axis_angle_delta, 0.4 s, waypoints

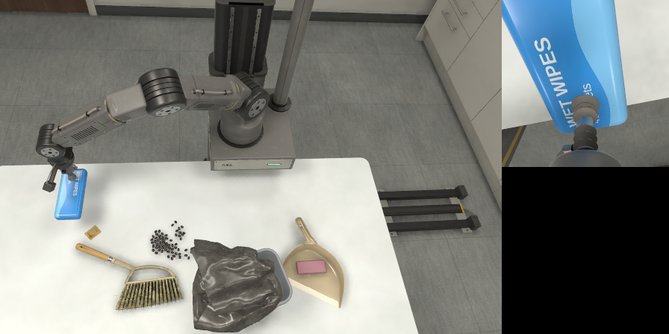R 231 -538 146, -1 -1 -100, 0 -100 1, 0. Camera 887 -152 1266, -52 13 -85, 9 99 10

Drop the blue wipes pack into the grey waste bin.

position: 3.1 12.4 7.9; rotation: -0.04 0.22 0.97 25.2
